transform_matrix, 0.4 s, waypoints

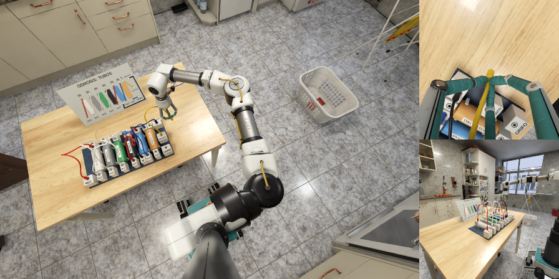R 622 -51 136, 0 0 -100, -100 -3 0, 1, tips 0 -8 201, 6 4 201, -4 5 200. Base. Camera 48 -31 1121, 32 -16 -93, -44 -90 0
matrix: 0.032 -0.999 -0.002 0.622 -0.999 -0.032 0.004 -0.051 -0.004 0.002 -1.000 0.136; gripper: 0.001; thumb: 0.000 -0.008 0.201; index: 0.006 0.004 0.201; middle: -0.004 0.005 0.200
base: 0.000 0.000 0.000

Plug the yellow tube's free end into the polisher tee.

matrix: 0.621 -0.784 0.004 0.661 -0.784 -0.621 -0.001 -0.036 0.004 -0.003 -1.000 0.152; gripper: 0.025; thumb: 0.000 0.014 0.192; index: -0.020 -0.011 0.188; middle: 0.018 -0.010 0.188
